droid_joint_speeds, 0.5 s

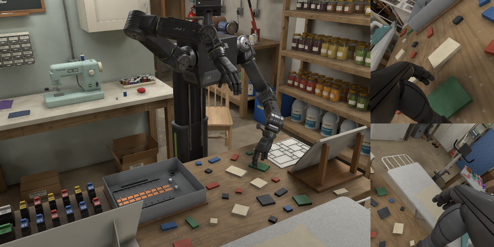R joints -13 128 23 116 100 -51 46, 490 -289 461, 0 0 -100, 100 0 0, 81, tips 13 -10 103, 18 89 104, 3 90 105, -11 90 102, -24 88 86. L joints 27 16 -51 85 52 -61 -38, 445 -28 35, 0 0 -100, -19 98 0, 74, tips 13 4 105, 20 -82 106, 5 -82 105, -9 -34 56, -18 -33 50. Torso joints 848. Base. Camera 1303 -1120 837, -73 56 -41, 62 78 -3

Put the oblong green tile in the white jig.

[0.00, 0.00, 0.00, 0.00, 0.00, 0.00, 0.00, 0.00, 0.000, 0.000, 0.000, 0.000, 0.000, 0.000, 0.000, 0.000, 0.000, 0.000, 0.000, 0.000, 0.000, 0.000, 0.000, -0.01, -0.02, -0.01, -0.08, 0.00, 0.06, -0.04, 0.09, 0.000, 0.000, 0.000, 0.000, 0.000, 0.000, 0.000, 0.000, 0.000, 0.000, 0.000, 0.000, 0.000, 0.000, 0.000, 0.000, 0.000, 0.000, 0.000]
